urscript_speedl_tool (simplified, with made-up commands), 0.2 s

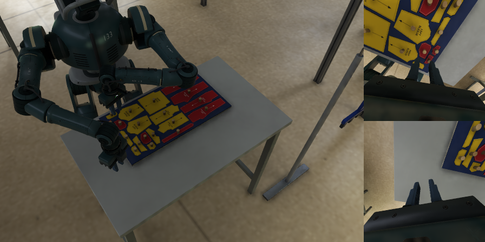R -237 1077 602, 1 100 0, 48 0 88, 24. L -277 1077 872, 0 100 0, -64 0 -77, 24. Base. Camera 1998, 0 80 60, 100 0 0

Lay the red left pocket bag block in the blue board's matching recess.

halt
